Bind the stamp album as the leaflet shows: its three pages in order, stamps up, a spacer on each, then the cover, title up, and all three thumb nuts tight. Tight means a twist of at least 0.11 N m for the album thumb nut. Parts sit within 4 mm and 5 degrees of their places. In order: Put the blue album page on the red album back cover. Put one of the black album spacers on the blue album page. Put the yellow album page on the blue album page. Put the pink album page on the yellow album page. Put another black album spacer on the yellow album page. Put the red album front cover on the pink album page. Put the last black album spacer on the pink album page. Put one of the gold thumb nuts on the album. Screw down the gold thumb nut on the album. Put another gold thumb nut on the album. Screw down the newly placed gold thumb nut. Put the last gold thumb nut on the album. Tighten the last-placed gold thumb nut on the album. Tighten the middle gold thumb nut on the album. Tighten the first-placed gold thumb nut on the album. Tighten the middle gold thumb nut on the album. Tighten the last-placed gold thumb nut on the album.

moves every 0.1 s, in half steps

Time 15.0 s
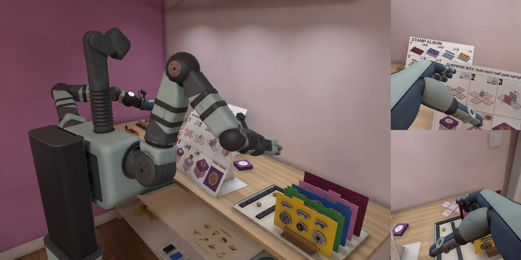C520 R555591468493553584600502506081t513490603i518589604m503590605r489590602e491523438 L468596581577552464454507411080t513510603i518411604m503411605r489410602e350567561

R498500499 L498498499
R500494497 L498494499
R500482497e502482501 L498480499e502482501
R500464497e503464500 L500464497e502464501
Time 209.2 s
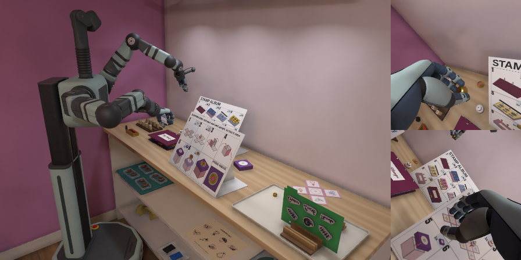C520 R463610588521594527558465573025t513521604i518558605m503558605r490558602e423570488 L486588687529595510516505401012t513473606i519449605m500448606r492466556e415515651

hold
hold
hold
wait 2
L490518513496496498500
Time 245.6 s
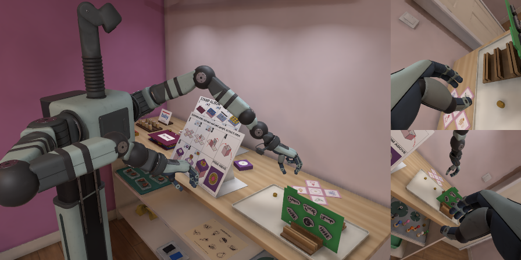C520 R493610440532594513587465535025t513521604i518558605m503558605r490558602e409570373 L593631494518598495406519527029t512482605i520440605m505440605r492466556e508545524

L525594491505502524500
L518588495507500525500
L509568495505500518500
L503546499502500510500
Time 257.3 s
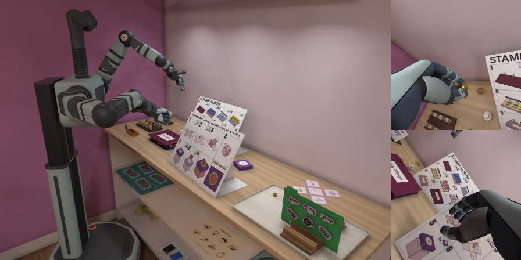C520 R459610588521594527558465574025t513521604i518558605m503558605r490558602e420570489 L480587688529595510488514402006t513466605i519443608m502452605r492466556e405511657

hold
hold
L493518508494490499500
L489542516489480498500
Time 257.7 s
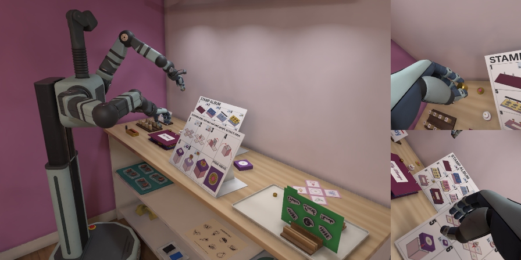C520 R459610588521594527558465574025t513521604i518558605m503558605r490558602e420570489 L480589688529595509490513401006t513466605i519443608m502452605r492466556e406512658

L486570521484466499500
L484588522481456502500
L479602516480448503500
L476604511480446503500
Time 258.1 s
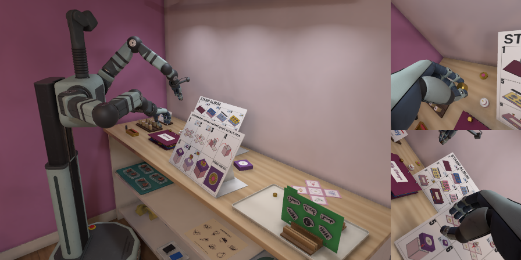C520 R459610588521594527558465574025t513521604i518558605m503558605r490558602e420570489 L477606692526596505520500402006t513466605i519443608m502452605r492466556e416521662

L472606503482444506500
L471604494482444509500
L471604484482446513500
L473602478485448516500
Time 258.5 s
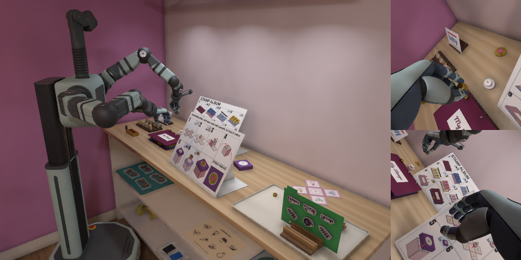C520 R459610588521594527558465574025t513521604i518558605m503558605r490558602e420570489 L471629691518598502557491418006t513466605i519443608m502452605r492466556e427536664

L482592466488454521500
L492580456494462525500
L499562461497474520500
L500544473498486511500
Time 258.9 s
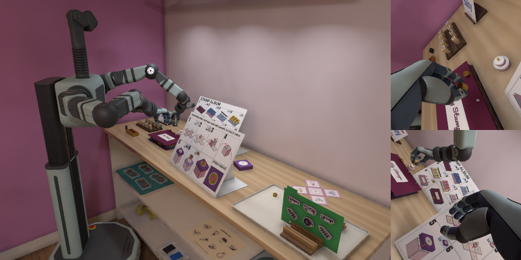C520 R459610588521594527558466574025t513521604i518558605m503558605r490558602e420570489 L469646684502600500579498438006t513466605i519443608m502452605r492466556e437557656

L499522488
hold
L497498502500500500500
L497498502
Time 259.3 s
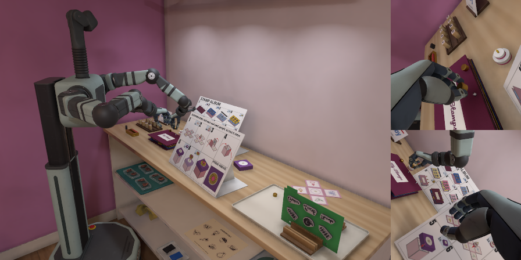C520 R459610588521594527558465574025t513521604i518558605m503558605r490558602e420570488 L469649682500600499580499440006t513466605i519443608m502452605r492466556e438562653

hold
hold
L497504500502506499500
L499510498502512499500
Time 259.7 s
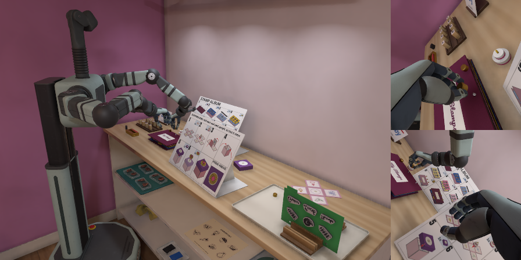C520 R459610588521594527558465574025t513521604i518558605m503558605r490558602e420570489 L469650682500600500579500439006t513466605i519443608m502452605r492466556e438562653

L500512497500516500500
L502514496500516500500
L501514494500516500500
L499514496500516500500
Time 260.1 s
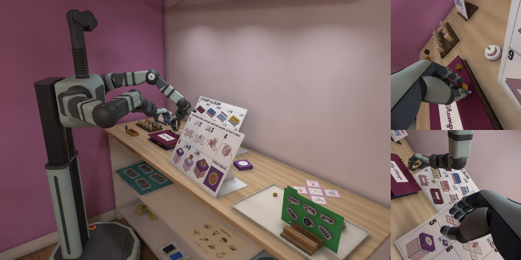C520 R459610588521594527558465574025t513521604i518558605m503558605r490558602e420570489 L470653681500600500572500430006t513466605i519443608m502452605r492466556e438562653

L498514497500514500500
L496514498500510500500
L493512500500506500500
L490510500
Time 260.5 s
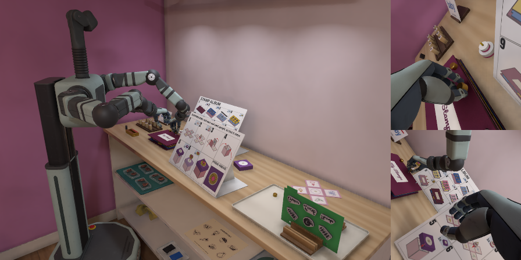C520 R459610588521594527558465574025t513521604i518558605m503558605r490558602e420570489 L470656681500600500566500425006t513466605i519443608m502452605r492466556e438563652

L491510502
L496510501
L497508502
hold
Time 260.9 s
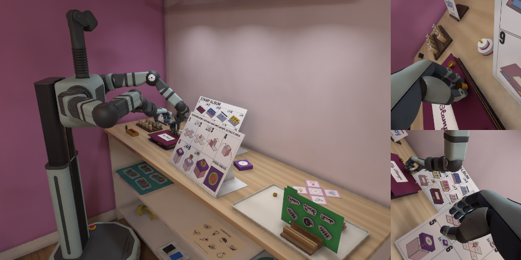C520 R459610588521594527558465574025t513521604i518558605m503558605r490558602e420570489 L469658680500600500566500425006t512466605i519443608m502453605r492466556e438564653

hold
hold
L496500501500528500500
L496500501502556499500
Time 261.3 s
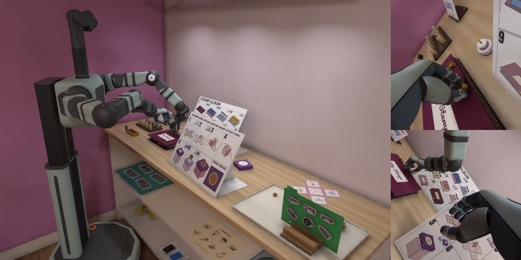C520 R459610588521594527558465574025t513521604i518558605m503558605r490558602e420570488 L469658680500600500561501420006t512466605i519443608m502453604r492466556e438563653

L493500500502576499500
L492500503500588500500
L492500503498594501500
L494500505500596500500
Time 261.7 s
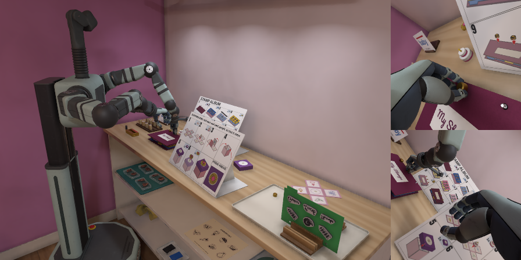C520 R459610588521594527558465574025t513521604i518558605m503558605r490558602e420570489 L468658680500600501504501400005t512467605i519443608m502454604r492466556e436552654

L494502505500594500500
L494500505500590500500
L496500505500584500500
L496502505500578500500
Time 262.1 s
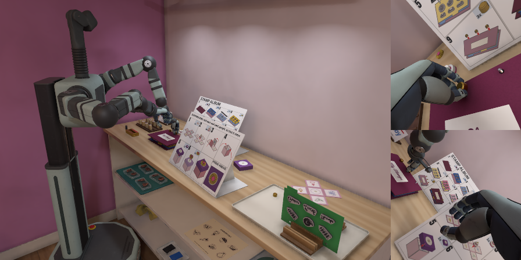C520 R459610588521594527558465574025t513521604i518558605m503558605r490558602e420570489 L467658681500600501442500419005t513466605i519443608m502454604r492466556e432544659

L496500505500572500500
L499500506500568500500
L499502506500566500500
L499500506500564500500
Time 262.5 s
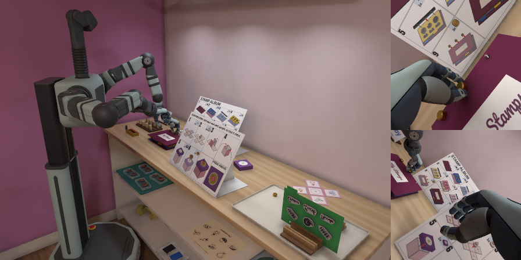C520 R459610588521594527558465574025t513521604i518558605m503558605r490558602e420570489 L467658682500600501410501457005t513466605i519443608m502454604r492466556e429541669

L499500506500562500500
L501500504498564501500
L502500506498566501500
L502500506500570500500
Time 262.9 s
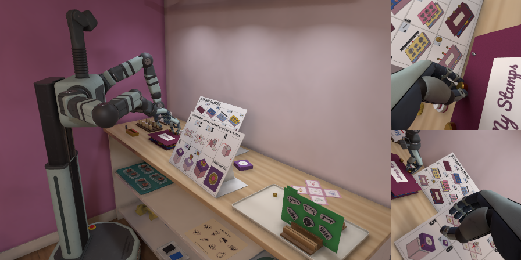C520 R459610588521594527558465574025t513521604i518558605m503558605r490558602e420570489 L467658683500600500400500501005t513466605i519443608m502454604r492466556e425543679

L504500505500574500500
L504502505501580502500
L505500504501588502500
L505500504500594500500t498498498m501496501
